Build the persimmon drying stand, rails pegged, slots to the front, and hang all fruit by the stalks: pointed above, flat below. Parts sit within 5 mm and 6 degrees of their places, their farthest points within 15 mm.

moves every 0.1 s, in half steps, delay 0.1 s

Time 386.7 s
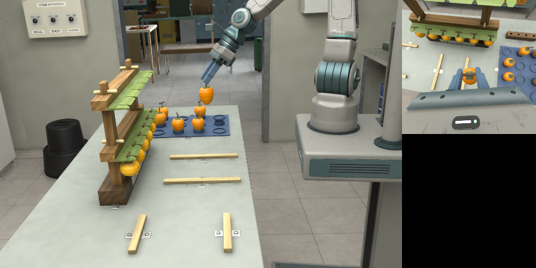C521 R496580576440579487480500598030e603484574

R453474398500500500500
R447478398500504500500
R446482400500506500500
R443488400500508500500
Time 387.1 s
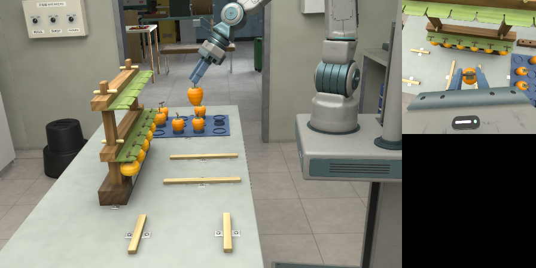C521 R488576557441580487479500598030e596482561

R440492403499510502500
R437494403499510502500e453514403
R439494405499512502500e455520395
R439496405500512500500e458528392
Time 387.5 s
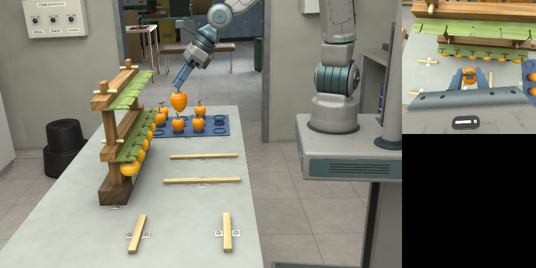C521 R474574535440580491486501599030e586483544

R438496406502514501500e458534394
R436498408502514501500e459542396
R438496406499512502500e463548401
R442498413499512502500e464552410
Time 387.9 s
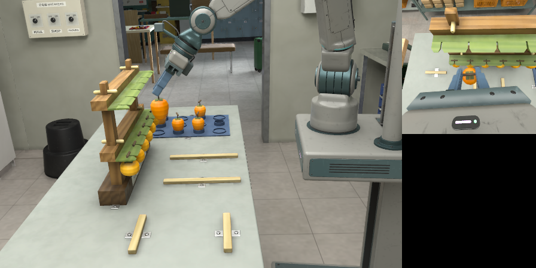C521 R462573515440580497496500600030e577490522

R449498424499510502500
R464498444500508500500
R479498466
R490498487
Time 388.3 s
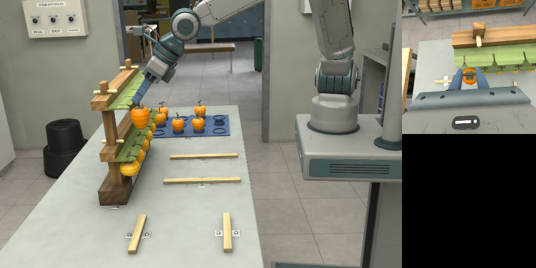C521 R451573500440580501503500600030e570500506

R497498497
hold
hold
hold
hold
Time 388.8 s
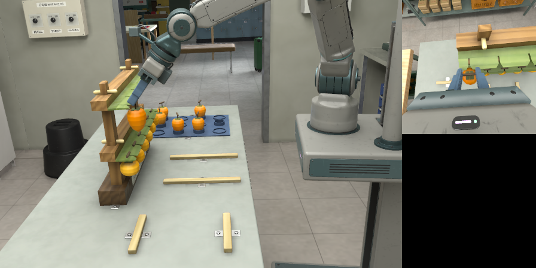C521 R450573498440580502503501600030e569501504

R500498503
hold
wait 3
R486498501
R472498503
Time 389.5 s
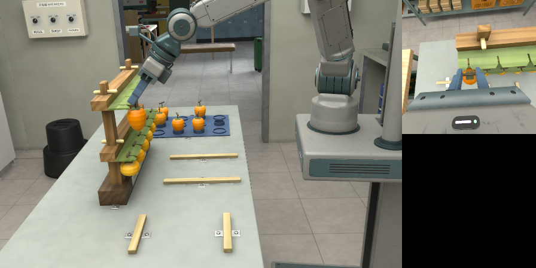C521 R450573498440580502503501600030e569501505

R463500503500502500500
R466500503
R474500499
R482502500
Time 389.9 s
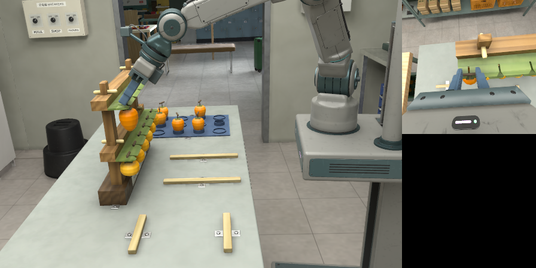C521 R444573498440580502504501600030e564504504

R489502501
R496500502500500500509
hold
hold
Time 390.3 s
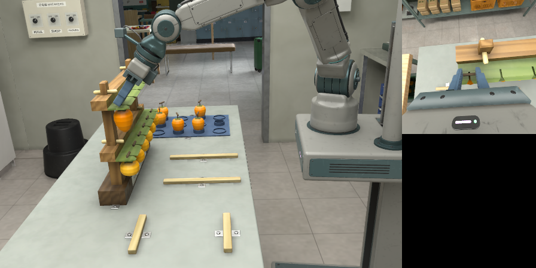C521 R441573498440580502504501600030e561506503

hold
hold
hold
hold
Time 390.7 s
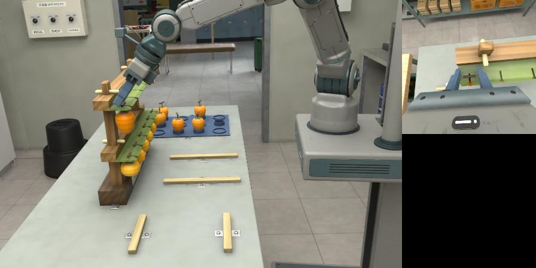C521 R441573498440580502504501600039e562506504

R503498500
R517490504
R533480514
R549474544499496502500
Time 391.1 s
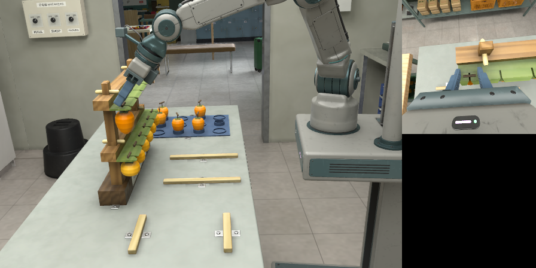C521 R442573499440580502504501600039e563505504

R558474574499494504500
R561474595499492504500
R564476598499492502500
R561478598499492502500e553446605
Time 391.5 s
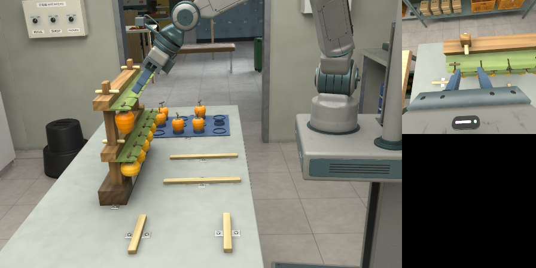C521 R453567511438578499500501600039e573494515

R561478598499492502500e554454610
R562482601500492503500e554462613
R560490600502490501500e553472615
R556502601503490500500
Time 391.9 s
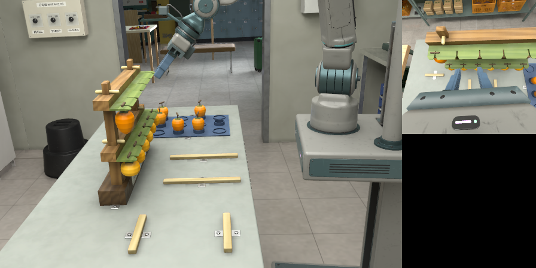C521 R466563531437577495495502600039e584484537

R553512605501488498500
R551524605503488500500
R545534602504488498500
R539546600505488497500
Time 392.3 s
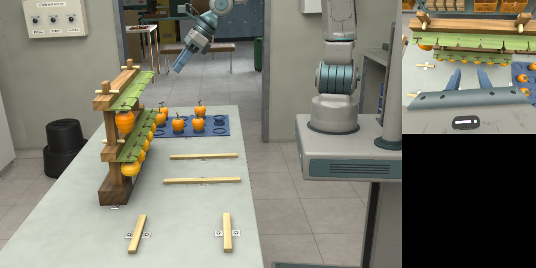C521 R477565552437577490486501599039e593482560

R533554598505488497500
R530560598504490498500
R529564600504494498503
R526566597504500498500
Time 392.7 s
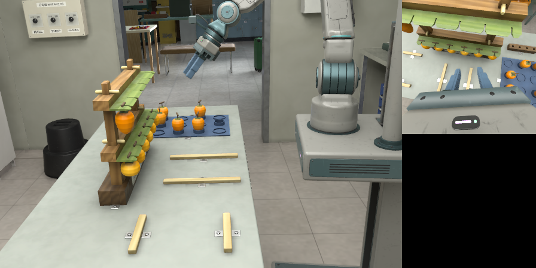C521 R484575572439578488478498597039e596485578

R521568596503504497500
R515570594501510498500
R511572596500516500500
R510574594500520500500
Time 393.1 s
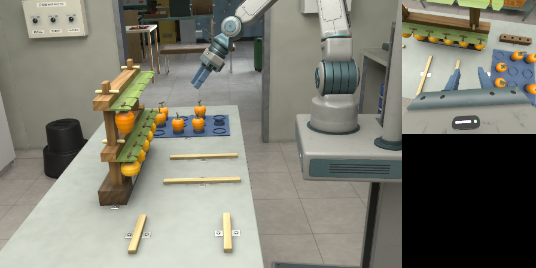C521 R488588589440579489478497598042e594491594

R507574595497524500500
R504576595497528500500
R504576595497530500500
R505570588497530500500
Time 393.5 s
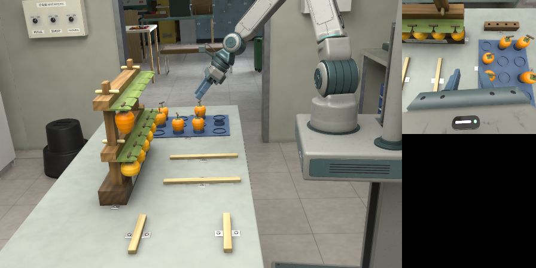C521 R489603609439579497493498600042e588497605

R504562579497526500500
R502546559499520502500
R502528535500512500500
R501512514500506500500
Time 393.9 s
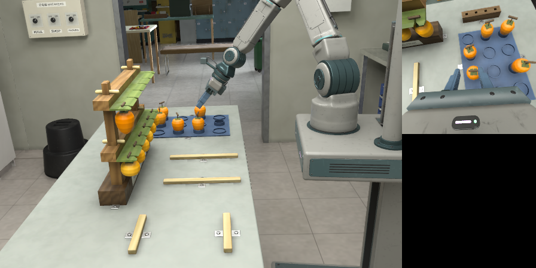C521 R490618627439579507513501599042e582504612

hold
hold
hold
hold
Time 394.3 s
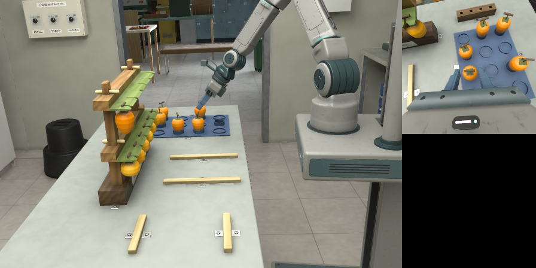C521 R490620629439579509516501599042e581505613

hold
hold
R498500499
hold
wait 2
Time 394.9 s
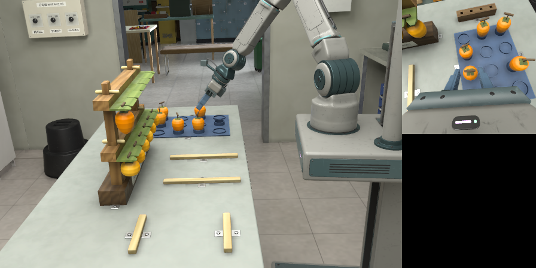C521 R490620629439579509515501599042e581505613

R493512502
R487526503
R483534502
R486528504
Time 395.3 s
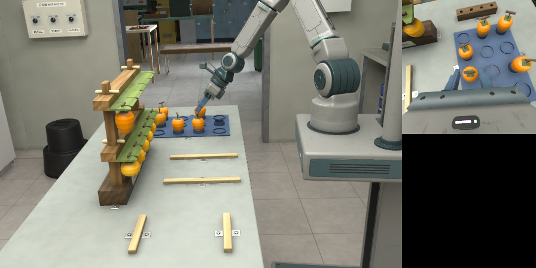C521 R489622629439579509515501599042e579507614

R493516502
hold
R500500500
R500500500500500500488
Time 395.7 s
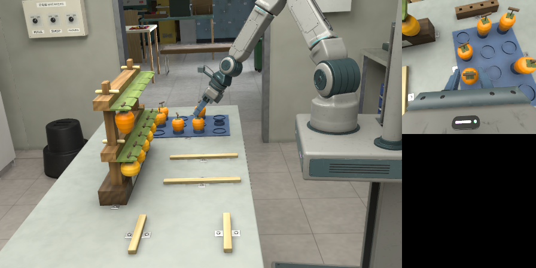C521 R487626629439579509515501599042e576509616

hold
hold
hold
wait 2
R498482496
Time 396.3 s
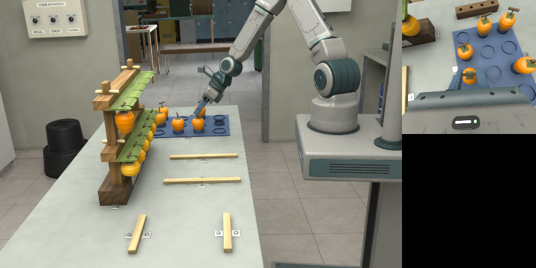C521 R487626629439579509515501599030e576509616

R497462487
R494446461500496500500
R490444431
R483448411500494500500
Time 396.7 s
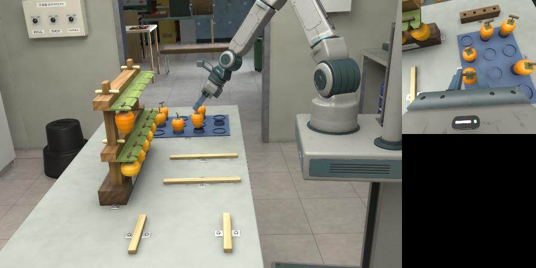C521 R487620626439579508515501599030e577505612

R480450400500492500500
R478454395498490499500
R477454397498490499500
R472456396498488499500
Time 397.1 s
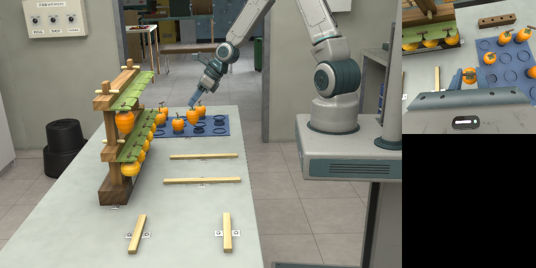C521 R482609604439579504509501600030e575496597

R468456398500488500500
R462456398500486500500
R458456400500484500500
R458456400498484499500
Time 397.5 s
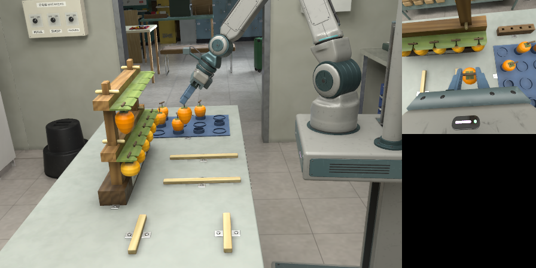C521 R477601586439579500501501600030e573490583

R460458401500484497500
R461458400501488498500
R461458400500492500500
R461456400
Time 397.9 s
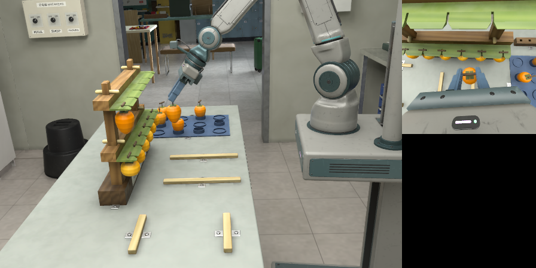C521 R468592563441580493490501600030e571488571

R463458401
R462458398502504501500
R462460398502508501500
R465458398502510501500
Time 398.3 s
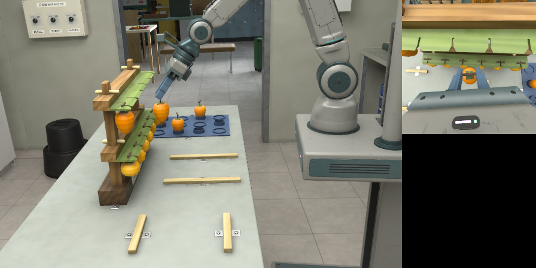C521 R460583543441580494491501600030e568487557

R466460401500512500500
R469462406499514502500
R473468417499514502500
R480476439502510501500
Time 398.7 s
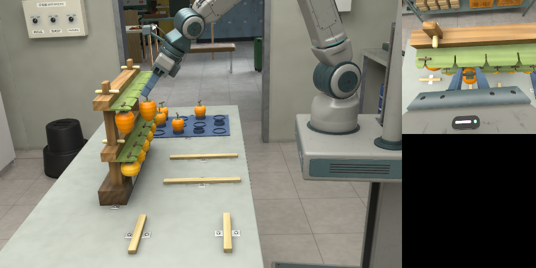C521 R453576524440580499500501600030e565489545

R488486464502506501500
R494494485
hold
hold
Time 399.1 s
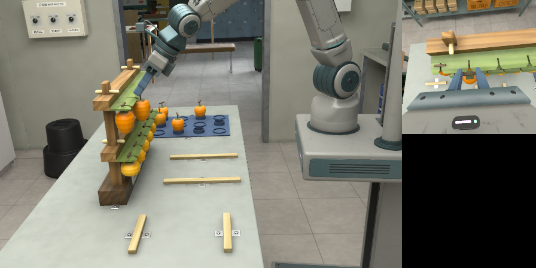C521 R451573517440580502504500600030e564490539

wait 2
R487502503500500503500
R475504502499500507500
R467504501
R470502501499498504500
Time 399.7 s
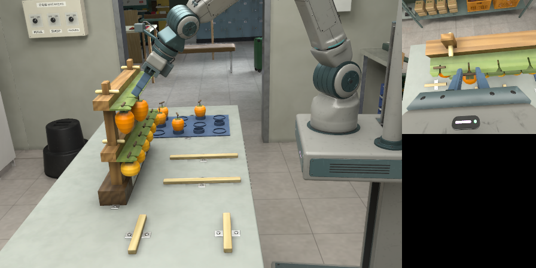C521 R450573518439579502504500600030e562491538

R476500504
R482504503
R490500499
R496500499500500500508
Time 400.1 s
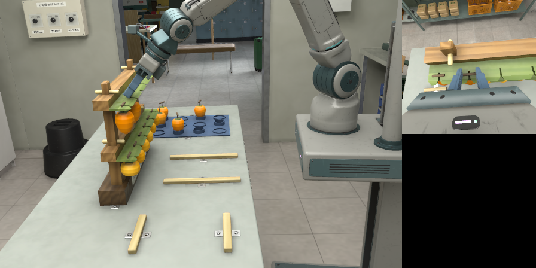C521 R444574518437578501503501600030e558493538

hold
R502500501
hold
hold
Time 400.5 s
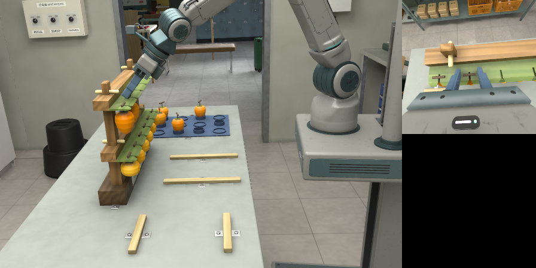C521 R443574518437578501503501600038e558493538

hold
hold
R515492504
R530484517
R535484552498504499500
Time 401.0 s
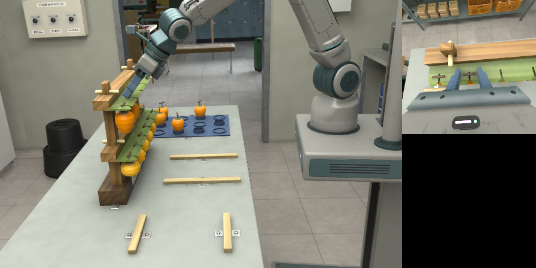C521 R444574518437578501503501600038e559492538

R531492588500506497500
R526500613501508496500
R528502617503508497500
R529502615501508496500
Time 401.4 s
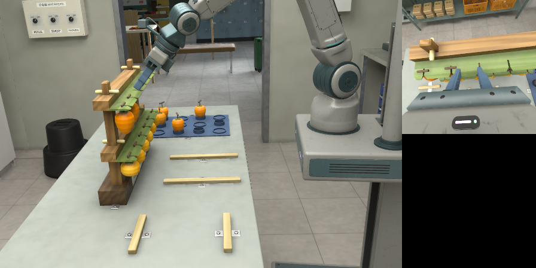C521 R450572533438578503506501600038e565489545

R529506615500510497500
R529510615498510496500
R532516615498512496500
R531518612497512497500
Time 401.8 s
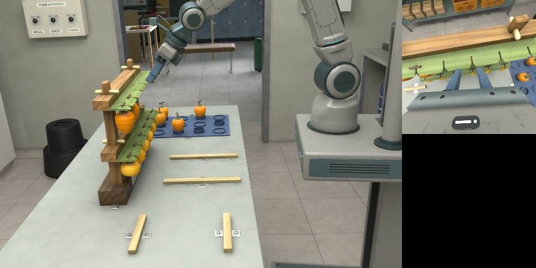C521 R455573554440579507512500599038e570487553

R534524612497512497500
R537528609494514498500
R537532609493514496500
R536534606493514496500
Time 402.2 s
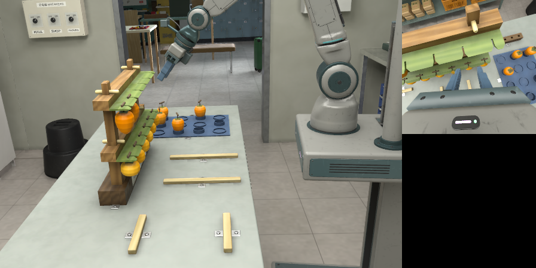C521 R463578579442581510521503598038e572486559

R535536608494514498500
R536536606496514499500
R536540606496512499500
R535542605496508499500
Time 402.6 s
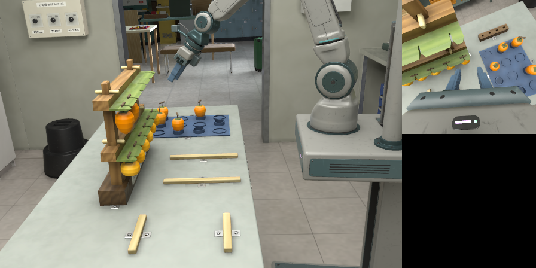C521 R470585601445582512531507595038e571487568

R535544605498506499503
R533544603500504500500
R532546602
R532548602502502501500
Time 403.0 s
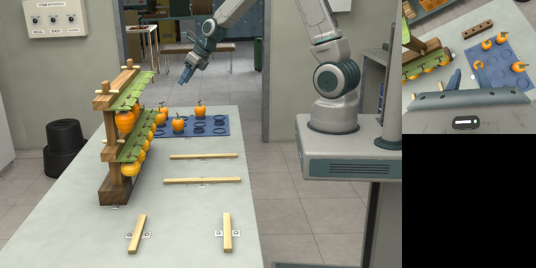C521 R477593622446583513535509593038e570491582

R532552602504500501500
R532554599506498502500
R532556599506496502500
R530556598506494502500
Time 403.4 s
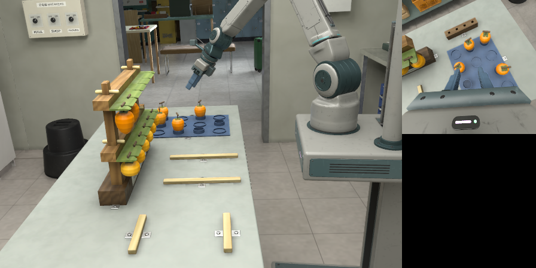C521 R483604642445582515535507593041e572498599

R530556595507492504500
R528552591507494504500
R527546583506496502500
R518534559504496501500
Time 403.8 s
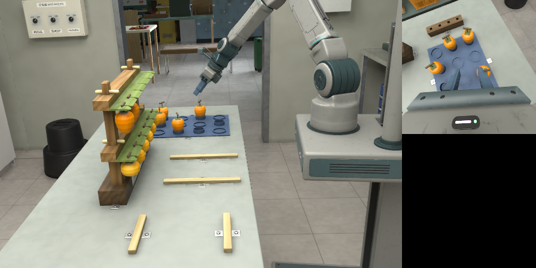C521 R488614660443580515531504595041e578509617

R510522535
R504508514502498501500
R502502504502500501500
hold
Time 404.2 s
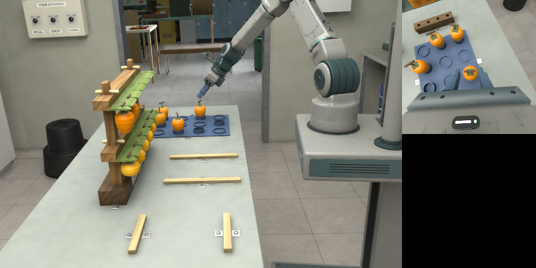C521 R491620671441579516529502596041e581515624

hold
R493512499
R487526503
R485532503
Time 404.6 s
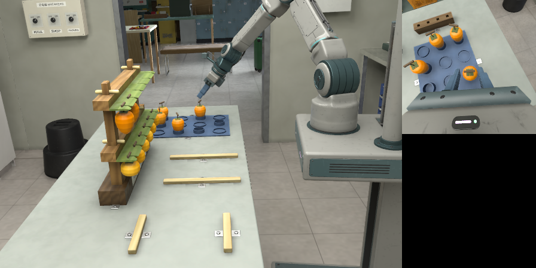C521 R491621671441579517529501596041e581516624

R486528504
R492516501
hold
hold
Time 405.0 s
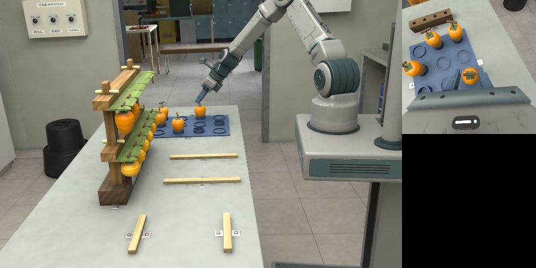C521 R488626671441579516529502596041e578520627

R500498500501500498488
hold
hold
hold
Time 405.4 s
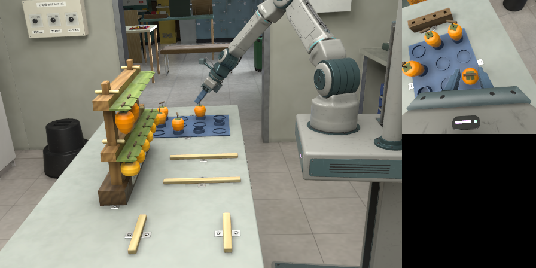C521 R488626671442579517529501596041e578520627

hold
hold
hold
hold
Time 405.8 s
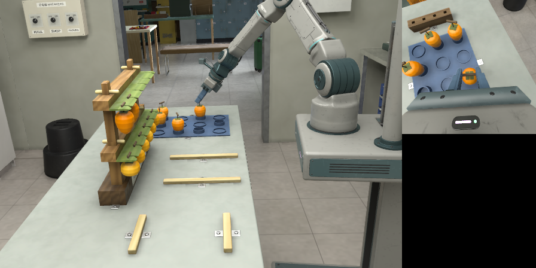C521 R488626672442579517529501596031e578520627

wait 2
R499480494
R496460486
R483446457500498500500
R474446429500496500500
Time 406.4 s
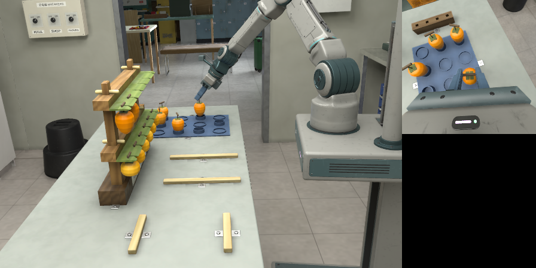C521 R488621670442579517529501596030e578517624

R465450405499494502500
R462452398500494503500
R462454395502494501500
R462454393502494501500
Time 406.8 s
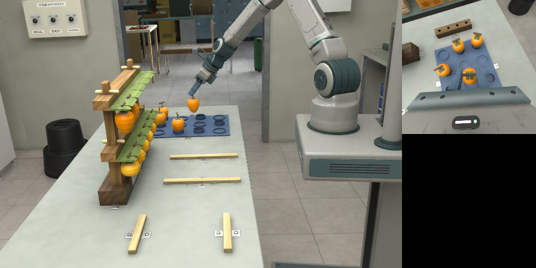C521 R481611651440579515525501597030e575507614

R463456391500494500500
R466456391499492502500
R468456392500492500500
R470458392500494500500
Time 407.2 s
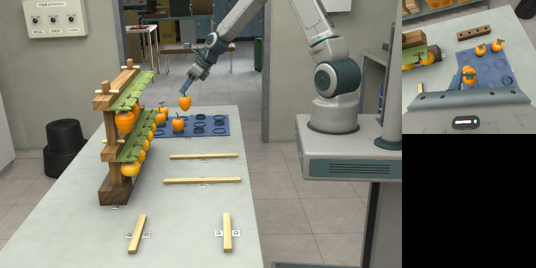C521 R475604632440579512521501598030e571499600

R472458390500494500500
R475458390500492500500
R475458390500492500500
R474458387500492500500
